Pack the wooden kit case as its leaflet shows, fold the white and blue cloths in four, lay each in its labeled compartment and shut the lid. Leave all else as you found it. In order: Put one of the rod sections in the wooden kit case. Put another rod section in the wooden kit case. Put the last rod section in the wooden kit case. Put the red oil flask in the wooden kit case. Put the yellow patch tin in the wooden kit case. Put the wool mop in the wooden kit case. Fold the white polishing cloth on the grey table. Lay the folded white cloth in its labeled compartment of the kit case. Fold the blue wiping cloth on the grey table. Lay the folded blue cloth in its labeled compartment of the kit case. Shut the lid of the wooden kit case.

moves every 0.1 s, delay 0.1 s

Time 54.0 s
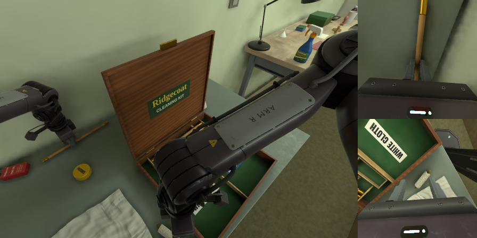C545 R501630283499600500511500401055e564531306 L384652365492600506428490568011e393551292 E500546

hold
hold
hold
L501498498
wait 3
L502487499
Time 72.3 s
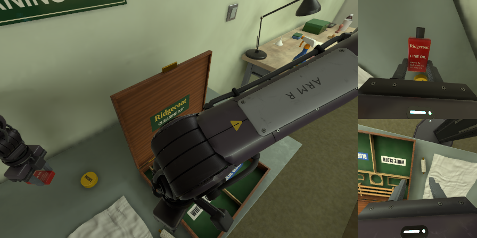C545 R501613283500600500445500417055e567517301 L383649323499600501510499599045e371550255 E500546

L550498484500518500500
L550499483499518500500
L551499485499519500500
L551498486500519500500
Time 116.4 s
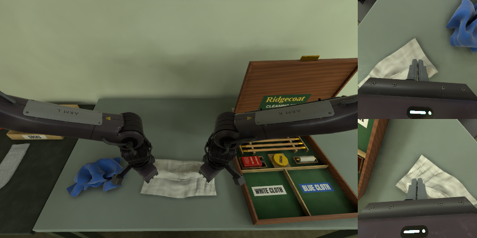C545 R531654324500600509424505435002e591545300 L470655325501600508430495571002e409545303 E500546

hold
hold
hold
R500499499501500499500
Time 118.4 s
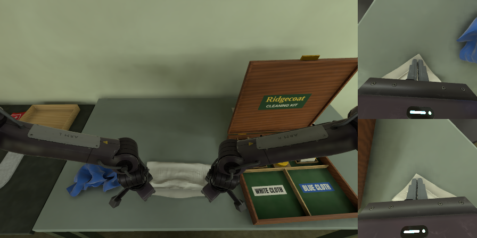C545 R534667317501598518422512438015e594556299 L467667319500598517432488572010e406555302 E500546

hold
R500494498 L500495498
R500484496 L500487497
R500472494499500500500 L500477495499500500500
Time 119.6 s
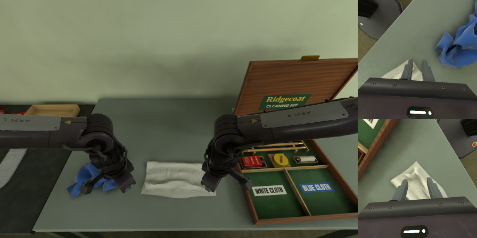C545 R529647317501600508446507416060e592543300 L452648314500600501432499573020e391543289 E500546

R493497506499482499500 L496499499
R493497507500482499500e488493505
R492497507500482499500
R491496507499482499500
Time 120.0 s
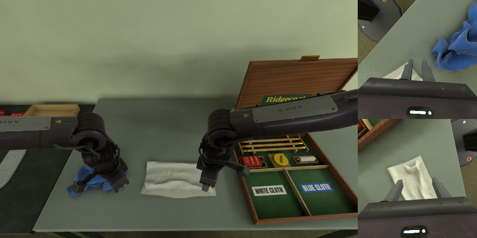C545 R525646321501600507472507404070e587540302 L449648314500600500432500573020e389543289 E500546

R492497506499482499500
R492496507500482499500
R492496506500482499500
R492496507499482500500
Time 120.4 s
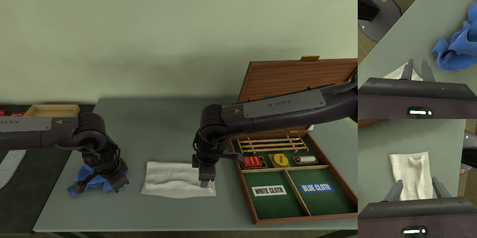C545 R522645324501600506500506400070e582539304 L449648314500600500432500573020e390543289 E500546

R492497506499481500500e488494503
R493497507500482499500e486493503
R493497506500482499500e487495503
R492496506499482500500e487497503
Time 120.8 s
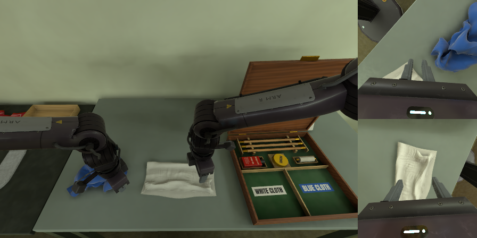C545 R518644327501600505528505404070e577536305 L449648314500600500432500573020e390543289 E500546

R492496506499482500500e489495502
R493497507499482499500
R493497507500482499500
R492496507500482500500
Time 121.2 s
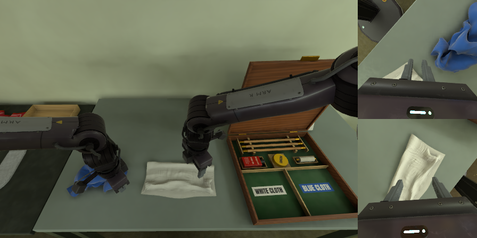C545 R514643331501600503553502416070e572534306 L449648314500600500432500573020e390543289 E500546

R492496506499482500500
R492497506499482500500
R493497506500482500500
R493496506500482500500
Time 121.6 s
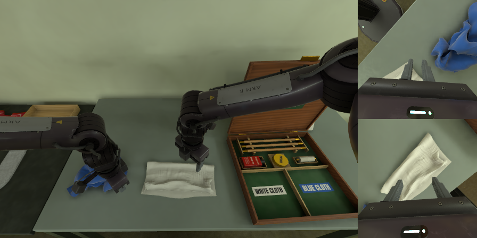C545 R510642334501600502575501434070e567532306 L449648314500600500432500573020e390543289 E500546

R492496506499482500500
R492496507499482500500
R493496507500482500500e484495500
R493497506500482500500e484494499
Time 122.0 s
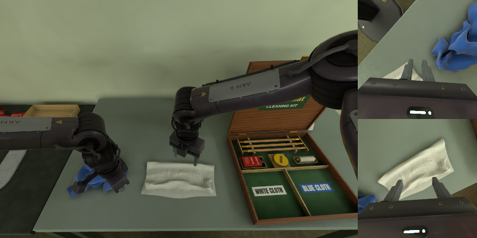C545 R507640338501600501590500457070e562530306 L449648314500600500432500573020e390543289 E500546

R492497506499482500500
R493496506499483500500
R494496506500484500500
R495497504500487501500e493503501
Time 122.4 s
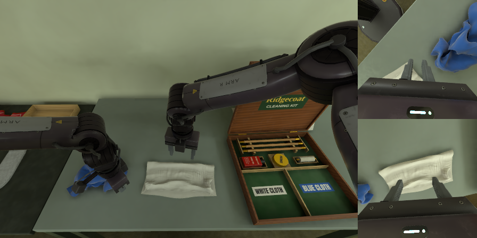C545 R503639341501600500599499483070e556528306 L449648314500600500432500573020e390543289 E500546

R497498503500491501500e497509503
R499499501500495500500
R500499499500498500500
hold
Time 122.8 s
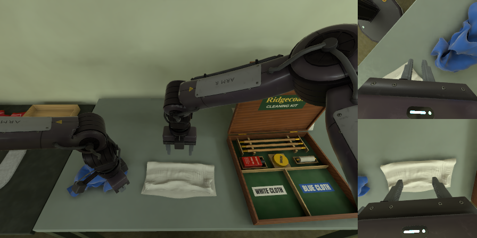C545 R502639342501600500600499495070e556529306 L449648314500600500432500573020e390543289 E500546

R501499499
hold
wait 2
R502500498 L502499500
R503500498
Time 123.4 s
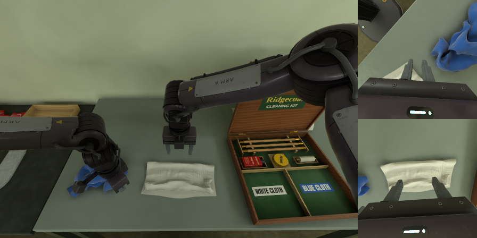C545 R502638342501600500600499495070e556529306 L449648314500600500432500573020e390543289 E500546

hold
R501499499
hold
R501501498
R501509495
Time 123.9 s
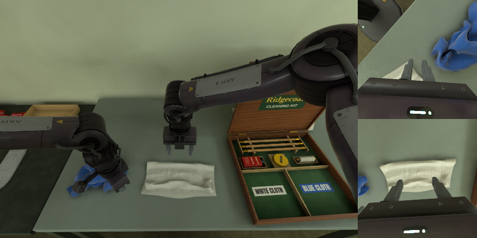C545 R502639342501600500600499495070e556530306 L449648314500600500432500573020e390543289 E500546

R501520490
R501533484500499500500
R500542480e499530506
R500544480500499501500e501537506
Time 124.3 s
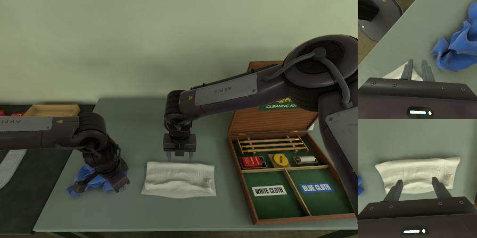C545 R502650338501600500600499496070e556538308 L449648314500600500432500573020e390543289 E500546

R500541483
R501532489
R501524493
R501517497
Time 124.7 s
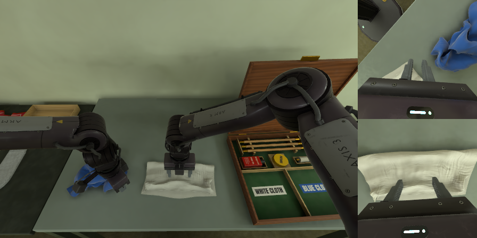C545 R501666332500600500600500497070e555550309 L449648314500600500432500573020e390543289 E500546

R501513498e497514501
R501506500e499509500
R502505499e501507499
R502505499500500500490
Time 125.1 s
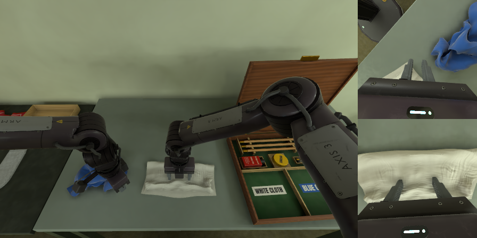C545 R501670332500600500600500497070e555553310 L449648315500600500432500573020e390543290 E500546

R502505499500500500490 L501500500
R502505499500500500490
hold
R502505498500500500490
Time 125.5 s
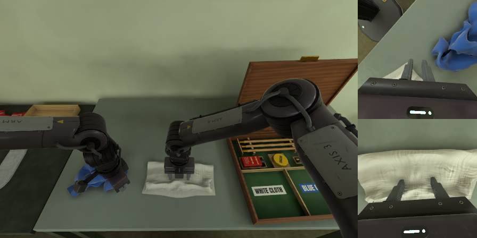C545 R501670332500600501600500497061e555553310 L450648315500600500432500573020e390544290 E500546

R502505498500500500490
R502505498499500500490
R502505498499500500490
R502505498500500500490
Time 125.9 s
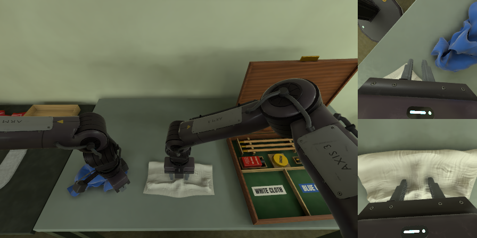C545 R501670332500600500600500497045e555553310 L450648315500600500432500573020e390544290 E500546

R502505498500500500490
R503505498499500500490
R503505498499500500490
R502505498500500500490
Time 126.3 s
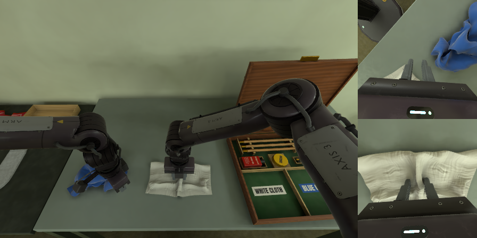C545 R501670332500600500600500497026e555553310 L450648315500600500432500573020e390544290 E500546

R502505498500500500490
R502505498500500500490
R502505497499500500491
R502505497499500500493
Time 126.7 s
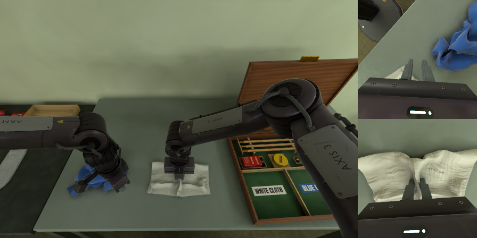C545 R501670332500600501600500497008e555553310 L450648315500600500432500573020e390544290 E500546

hold
hold
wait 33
R503496498
R503486498
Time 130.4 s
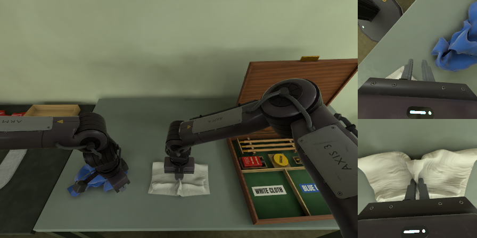C545 R501669332500600500600500497005e555552310 L450648315500600500432500573020e390543289 E500546

R501475499500500500495
R501471498
R501475498
R500481499
